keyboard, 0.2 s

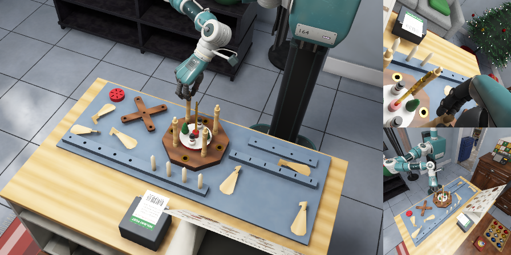R 3 957 918, -5 100 2, -76 -2 -64, 9, tips 15 34 124, 25 57 125, 7 60 126, -10 43 56, -22 42 50. Base. Camera 1948, 1 78 63, 100 -1 0

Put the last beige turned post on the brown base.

> d1 f1 s1 x9
